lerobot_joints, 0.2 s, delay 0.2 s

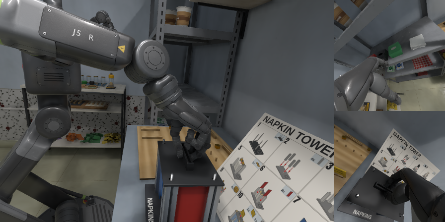R joints 72 121 -83 120 74 -43 34, 268 -564 188, 1 1 -100, 92 -40 1, 10, tips 14 31 124, 24 56 126, 5 57 126, -10 43 56, -22 42 51. L joints -5 89 48 116 91 -95 25, 338 425 400, 0 0 -100, -100 0 0, 96, tips 15 12 123, 21 -106 124, 4 -106 125, -13 -107 122, -28 -104 102. Torso joints 337. Base. Camera 39 -859 399, 46 83 -30, 88 -46 9
{"right_j1.pos": 71.8, "right_j2.pos": 121.2, "right_j3.pos": -83.2, "right_j4.pos": 120.4, "right_j5.pos": 74.0, "right_j6.pos": -43.2, "right_j7.pos": 33.7, "right_grip.pos": 11, "right_thumb_x.pos": 13.8, "right_thumb_y.pos": 31.5, "right_thumb_z.pos": 124.5, "right_index_x.pos": 23.9, "right_index_y.pos": 56.3, "right_index_z.pos": 125.5, "right_middle_x.pos": 5.3, "right_middle_y.pos": 57.4, "right_middle_z.pos": 125.6, "right_ring_x.pos": -10.0, "right_ring_y.pos": 43.3, "right_ring_z.pos": 55.7, "right_little_x.pos": -21.9, "right_little_y.pos": 42.2, "right_little_z.pos": 50.7, "left_j1.pos": -4.9, "left_j2.pos": 88.8, "left_j3.pos": 48.0, "left_j4.pos": 116.1, "left_j5.pos": 91.4, "left_j6.pos": -95.2, "left_j7.pos": 25.3, "left_grip.pos": 100, "left_thumb_x.pos": 15.0, "left_thumb_y.pos": 12.0, "left_thumb_z.pos": 123.1, "left_index_x.pos": 21.1, "left_index_y.pos": -105.6, "left_index_z.pos": 124.2, "left_middle_x.pos": 4.0, "left_middle_y.pos": -106.2, "left_middle_z.pos": 125.3, "left_ring_x.pos": -12.6, "left_ring_y.pos": -106.9, "left_ring_z.pos": 121.5, "left_little_x.pos": -28.2, "left_little_y.pos": -104.4, "left_little_z.pos": 102.2, "t1.pos": 336.7, "forward.pos": 0.0, "left.pos": 0.0, "turn_left.pos": 0.0}

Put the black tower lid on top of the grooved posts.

{"right_j1.pos": 71.6, "right_j2.pos": 121.8, "right_j3.pos": -78.8, "right_j4.pos": 120.7, "right_j5.pos": 77.5, "right_j6.pos": -46.6, "right_j7.pos": 32.1, "right_grip.pos": 13, "right_thumb_x.pos": 13.5, "right_thumb_y.pos": 32.0, "right_thumb_z.pos": 124.6, "right_index_x.pos": 23.8, "right_index_y.pos": 56.4, "right_index_z.pos": 125.4, "right_middle_x.pos": 5.3, "right_middle_y.pos": 57.6, "right_middle_z.pos": 125.6, "right_ring_x.pos": -10.3, "right_ring_y.pos": 42.7, "right_ring_z.pos": 55.9, "right_little_x.pos": -21.3, "right_little_y.pos": 41.8, "right_little_z.pos": 50.9, "left_j1.pos": -4.9, "left_j2.pos": 88.8, "left_j3.pos": 48.0, "left_j4.pos": 116.1, "left_j5.pos": 91.4, "left_j6.pos": -95.2, "left_j7.pos": 25.3, "left_grip.pos": 100, "left_thumb_x.pos": 15.0, "left_thumb_y.pos": 12.0, "left_thumb_z.pos": 123.1, "left_index_x.pos": 21.1, "left_index_y.pos": -105.6, "left_index_z.pos": 124.2, "left_middle_x.pos": 4.0, "left_middle_y.pos": -106.2, "left_middle_z.pos": 125.3, "left_ring_x.pos": -12.6, "left_ring_y.pos": -106.9, "left_ring_z.pos": 121.5, "left_little_x.pos": -28.2, "left_little_y.pos": -104.4, "left_little_z.pos": 102.2, "t1.pos": 336.7, "forward.pos": -0.2, "left.pos": -0.2, "turn_left.pos": 0.0}
